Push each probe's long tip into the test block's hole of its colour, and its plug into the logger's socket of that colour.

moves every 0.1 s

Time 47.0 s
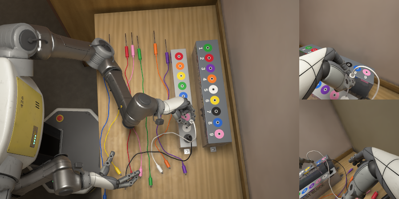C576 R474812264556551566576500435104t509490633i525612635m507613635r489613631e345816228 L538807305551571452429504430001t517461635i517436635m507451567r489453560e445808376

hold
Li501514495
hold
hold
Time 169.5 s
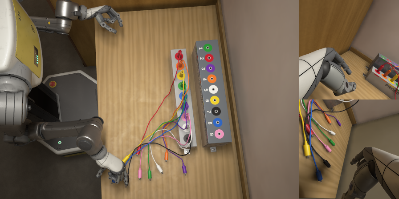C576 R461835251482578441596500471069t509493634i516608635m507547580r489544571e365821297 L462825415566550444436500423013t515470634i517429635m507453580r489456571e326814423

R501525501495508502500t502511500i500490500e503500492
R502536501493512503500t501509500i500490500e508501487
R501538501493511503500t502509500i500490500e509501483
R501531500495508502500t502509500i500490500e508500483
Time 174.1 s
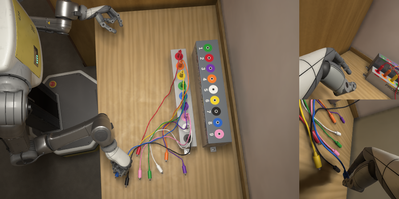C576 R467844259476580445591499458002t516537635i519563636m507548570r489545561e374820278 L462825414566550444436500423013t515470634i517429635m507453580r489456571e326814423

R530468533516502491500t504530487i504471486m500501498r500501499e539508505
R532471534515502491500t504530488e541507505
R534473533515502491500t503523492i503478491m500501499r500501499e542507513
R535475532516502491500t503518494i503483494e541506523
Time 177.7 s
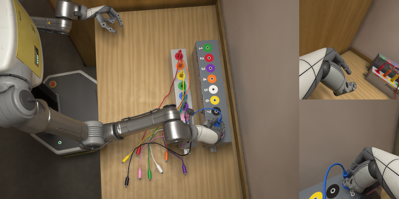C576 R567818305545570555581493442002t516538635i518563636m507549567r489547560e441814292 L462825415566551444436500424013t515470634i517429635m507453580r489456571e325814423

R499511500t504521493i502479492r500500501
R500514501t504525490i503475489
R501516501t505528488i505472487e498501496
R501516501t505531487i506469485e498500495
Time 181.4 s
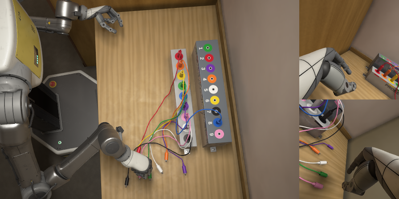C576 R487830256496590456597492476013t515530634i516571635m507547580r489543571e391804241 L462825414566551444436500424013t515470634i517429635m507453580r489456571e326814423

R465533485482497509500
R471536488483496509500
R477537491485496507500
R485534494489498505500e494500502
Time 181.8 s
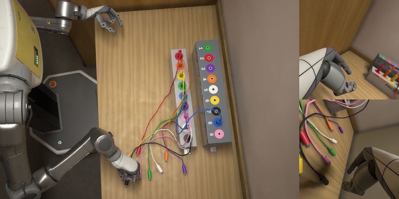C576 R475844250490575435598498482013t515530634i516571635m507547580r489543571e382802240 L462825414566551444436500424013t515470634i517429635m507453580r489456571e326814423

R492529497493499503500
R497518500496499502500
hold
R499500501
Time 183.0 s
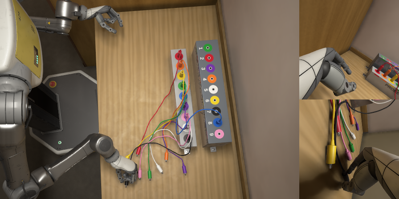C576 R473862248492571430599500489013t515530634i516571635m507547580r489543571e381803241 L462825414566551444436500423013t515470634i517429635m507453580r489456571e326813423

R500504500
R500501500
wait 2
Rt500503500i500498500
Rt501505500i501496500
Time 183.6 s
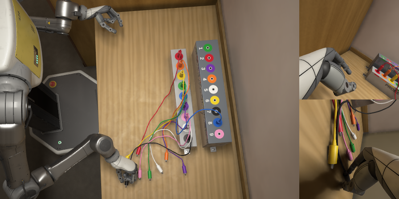C576 R473862248492571430599500489012t515530634i516571635m507547580r489543571e381803242 L462825414566550444436500424013t515470634i517429635m507453580r489456571e326813423

hold
Rt501506500i501495500
Rt501506500i501494500
Rt501506500i501494500
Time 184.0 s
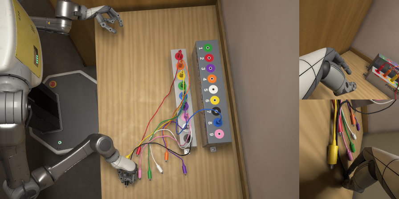C576 R473862248492571430599500489007t516535635i517568636m507547580r489543571e381803241 L462825414566550444436500423013t515470634i517429635m507453580r489456571e326813423

Rt501507499i501493499
Rt501508499i501492499
Rt502508499i501493499
Rt502513496i502489496m500500499r500500499
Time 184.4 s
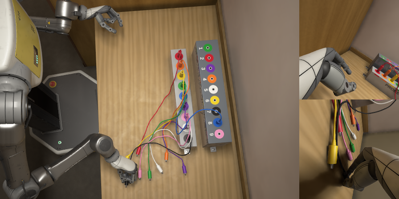C576 R473862249492571430599500489003t516537636i517564636m507547580r489543571e381803241 L462825415566550444436500423013t515470634i517429635m507453580r489456571e326813423

Rt503526490i504477490m500500496r500500497
Rt505537482i507467483
R500500500t505538481m500500497r500500497
R500497500t505538482i507468483m500500497r500500497
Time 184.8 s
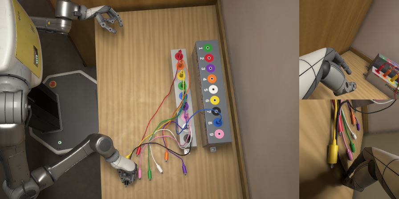C576 R473862248492571430599500489001t516538635i517563635m507548576r489543568e381803241 L462825414566550444436500424013t515470634i517429635m507453580r489456571e326813423

R500491500t505537482i507467483m500500497r500500497
R500485500t504531487i506472487m500500497r500501497e501495494
R500478502500500499500t503523491i504480492m500500497r500501497e501494492
R501470504502499497500t502519493i503484494m500500497r500501497
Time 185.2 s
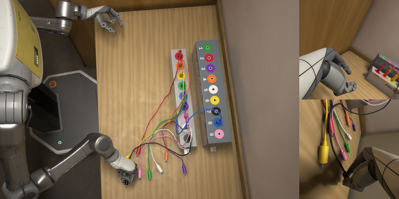C576 R473855249493572431599499489001t516538635i518563636m507548572r489544564e381802239 L462825414566551444436500423013t515470634i517429635m507453580r489456571e326814423

R503463508505498494500t502519493m500500497r500501497
R507458514509497490500t502518494m500500497
R511457520512498488500t502520493i502482493m500500497r500501498e495494495
R513458523515499487500t502523491i503478491m500501498r500501499e499498498
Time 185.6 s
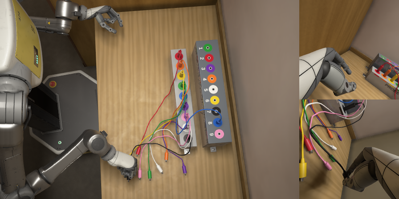C576 R477839255506581441599487491001t516538635i517563636m507548569r489545561e378799237 L462825414566550444436500424013t515470634i517429635m507453580r489456571e326814423

R516460526516500487500t503527489i504475489r500501499e503504503
R517463527516501488500t504530487i506472487e507510509
R519464528516503489500t504533485i506469485e513514514
R519465529517505489500t504536483i506466483e519518519
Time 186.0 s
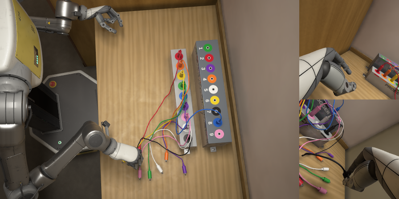C576 R485824267519590461595474484001t517539634i517563636m507549568r489546560e381802240 L462825414566551444436500423013t515470634i517429635m507453580r489456571e326814423

R520466529517507490500t505536483e525521523
R521467529516508491500t504534484i506467484e531523528
R522468529516509492500t503527489i504475489m500500499r500501499e537523532
R522468530515510492500t502519494i503483494e542523536
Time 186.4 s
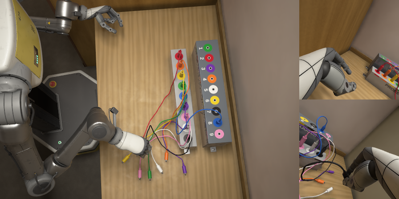C576 R493813278526594478590468469001t517539634i518563636m507549568r489546560e393811250 L462825414566551444436500423013t515470634i517429635m507453580r489456571e326813423

R523469530515511492500t502518494i502483494e545520540
R524469530514512492500t502518494e548517543
R525470529514513493500t502518494r500500501e550512545
R525471529514513493500t502519493i502481492e551508547
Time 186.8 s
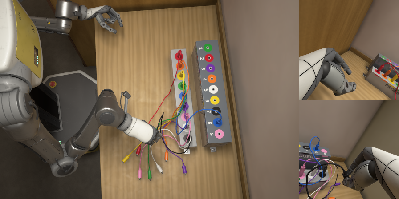C576 R505799292534594495577469445002t516538635i518564636m507549567r489547560e412818268 L462825414566551444436500423013t515470634i517429635m507453580r489456571e326814423

R527472528513514493500t503523492i503477491e548505554
R528473528512514493500t503527489i504474488e543503564
R531475528512515493500t504530487i506471487e542495555
R533478527512515493500t504533485i506468484e541489541
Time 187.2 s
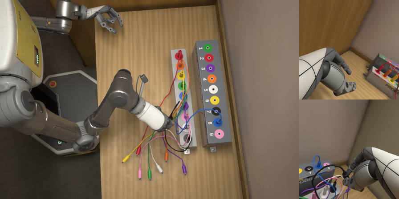C576 R518789304543590503561474425001t517539635i518563636m507549567r489547560e431818291 L462825415566551444436500423013t515470634i517429635m507453580r489456571e325814423

R536483525511516493500t505536483i505466482e537486535
R539490522510516493500t505536483e531487534
R541497520510516492500t505536483e524488532
R542506517510516492500t505536483e518490528
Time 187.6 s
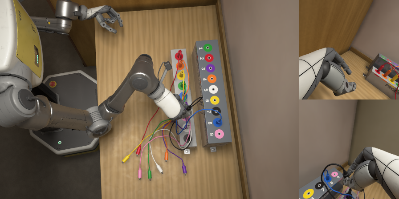C576 R535786313553585506540481410001t517539635i517563636m507549567r489547560e444813305 L462825415566551444436500423013t515470634i517429635m507453580r489456571e325813423

R541515513510516492500t505536483e513491524
R539524509509517492500t505536483e509493520
R537530506508517492500t505536483e507494517
R534534505508517492500t505536483e506494516
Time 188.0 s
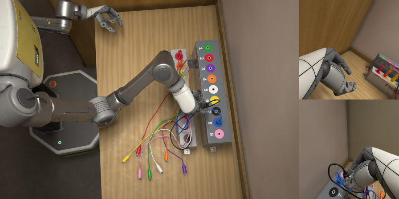C576 R552796317562579502516490402001t517539635i517563636m507549567r489547560e449809314 L462825415566551444436500423013t515470634i517429635m507453580r489456571e325814423

R531536503508517491500t505536483e507493514
R528537503507516492500t505536483
R524535502506514493500t505536483
R519530501504510495500t505536483
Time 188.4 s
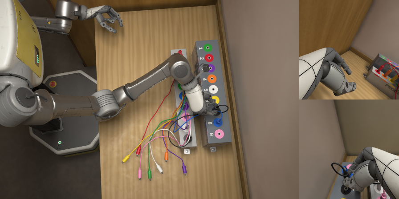C576 R563810319569572495494499400001t517539635i517563636m507549567r489547560e453806320 L462825415566551444436500423013t515470634i517429635m507453580r489456571e325813423

R513521500503506497500t505536483
R506511498t505536482
Rt504535484i506467484
Rt503527489i505474489r500500499
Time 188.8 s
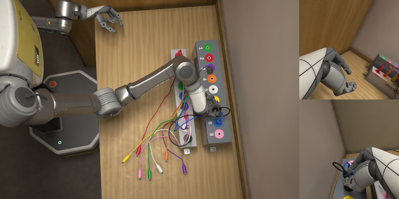C576 R566814319570571493490501400001t517539635i517563636m507549567r489547560e455804322 L462825415566550444436500423013t515470634i517429635m507453580r489456571e325813423

Rt502519493i503482493
Rt502518494
Rt502518494
Rt502518494
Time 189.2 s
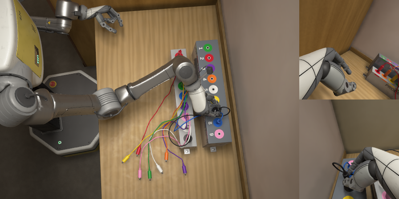C576 R566814319570571494490501400002t516538635i517564636m507549567r489547559e455804321 L462825415566550444436500423013t515470634i517429635m507453580r489456571e325813423

R499498499t502519494i503482494r500500501
Rt502519494
Rt502519494
Rt502519493
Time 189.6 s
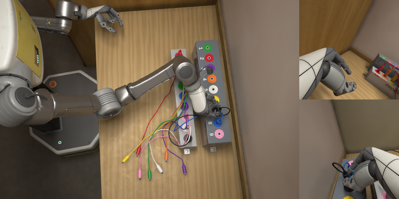C576 R566814318570571494490501400002t517539635i518564636m507549567r489547560e455804321 L462825415566550444436500424013t515470634i517429635m507453580r489456571e325813423

Rt502519493
R498503500499500499500t502519493
R496507502499499498500t502519494
R496509502499499498500t502519494
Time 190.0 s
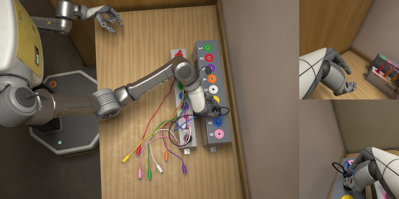C576 R566816319571570493491500400002t517539635i518564636m507549567r489547560e454805321 L462825415566550444436500424013t515470634i517429635m507453580r489456571e325813423

R498508501t502519494
R499506500t502519493i503481493
R499506499t502519493
R500507499t502519493
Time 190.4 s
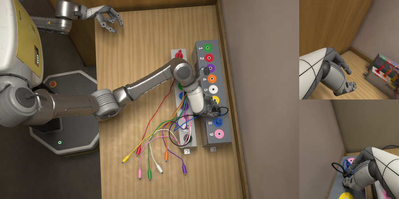C576 R565818319572569493491499400001t517539635i519564636m507549567r489547560e452806321 L462825415566550444436500424013t515470634i517429635m507453580r489456571e325813423

R500510499t502522492i502477491m500500501
R501513499t503525490i503474489
R501516498t503529488i504470487
R501515498t504532486i507467485
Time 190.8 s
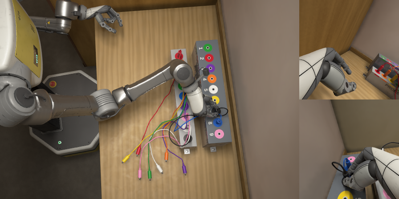C576 R566820319573568493491499400001t517539635i517564636m507549568r489547560e452806321 L461825415566550444436500424013t515470634i517429635m507453580r489456571e325813423

Rt504535483i507465482
Rt505537482i507463481
R501511498t505536482
Rt505536482i507464481
R500507498t503529487i505470486m500499502r500499502
R499502499t501510495i502488494m500498504r500498505
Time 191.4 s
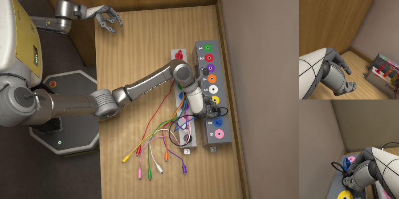C576 R565820319572569493491499400000t517539635i518564636m507548569r489546561e452806321 L461825415566550444436500423013t515470634i517429635m507453580r489456571e326814423

R499501499t499494499i499504499m500497508r500496508
Rt498491500i498507500m499499509r500499506
Rt498490500i498508500r500499506
R498498500m500501504
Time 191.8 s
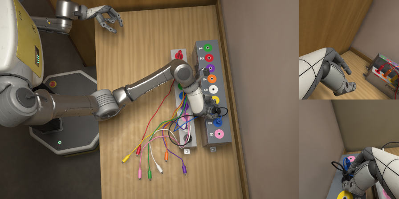C576 R566821319572569493491499400012t515530634i516571635m506546578r489544570e452806321 L462825415566550444436500423013t515470634i517429635m507453580r489456571e325814423

R495494500t500498500i499504500
R492488500t500501500e500501493
R485480499499499501500i499501500m500500501e499503486
R479474497497497503500i500499500e497505486
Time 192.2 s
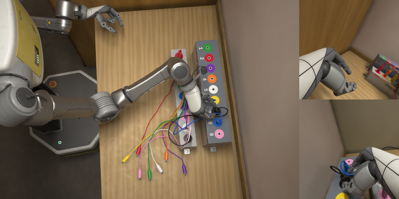C576 R561815319571570493492498400014t515530634i516574635m507547580r489544571e451807318 L462825415566550444436500424013t515470634i517429635m507453580r489456571e325813423

R474471494494494507500i500498500e494506488
R472471491491490510500
R471474487489488512500i500498500
R470478483489488513500
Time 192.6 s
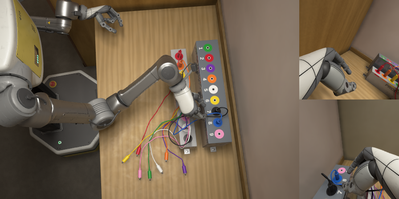C576 R550805315562578493507486401013t515530634i516572635m507547580r489544571e448810312 L462825415566550444436500424013t515470634i517429635m507453580r489456571e325813423

R469482479488488513500
R468486477488488512500
R468491475488488512500e489507469
R468494474489488513500
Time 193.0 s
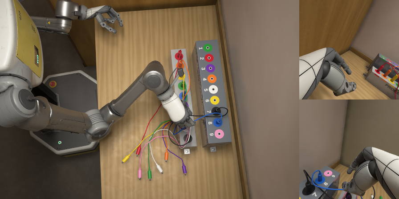C576 R537800306549586489527473408013t515530634i516571635m507547580r489544571e443814302 L462825415566550444436500424013t515470634i517429635m507453580r489456571e325813423

R469497473488488513500e484507473
R470500473488488513500
R471504474489488512500e477508480
R471507473489488512500e472510488
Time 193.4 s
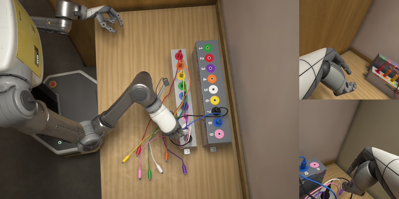C576 R526801296537591483546466418013t515530634i516571635m507547580r489544571e435817291 L462825415566550444436500424013t515470634i517429635m507453580r489456571e325813423

R471510473488489512500e470510489
R472512474488489513500e469509490
R474514474488488513500e469506484
R475516474489488512500e469503474
